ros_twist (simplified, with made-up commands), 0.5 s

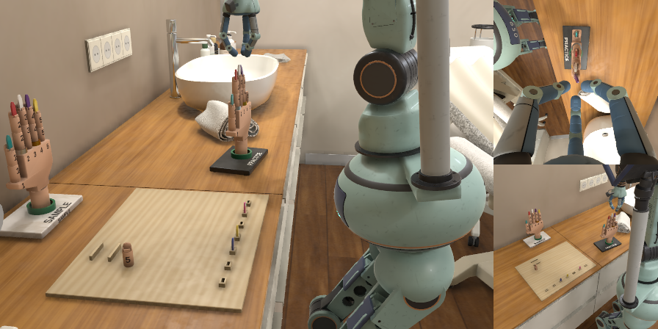R 318 -163 300, 0 0 -100, 77 -64 0, 20, tips 0 -18 146, 16 9 146, -16 9 147. Base. Camera 150 1108 482, 12 -93 -36, -99 -12 -1

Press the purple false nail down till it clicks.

twist: {linear: {x: 0.007, y: -0.002, z: -0.019}, angular: {x: 0.00, y: 0.00, z: 0.00}}
gripper: {position: 0.020}
thumb: {thumb_x: 0.000, thumb_y: 0.000, thumb_z: 0.000}
index: {index_x: 0.000, index_y: 0.000, index_z: 0.000}
middle: {middle_x: 0.000, middle_y: 0.000, middle_z: 0.000}
cmd_vel: {linear: {x: 0.000, y: 0.000}, angular: {z: 0.000}}
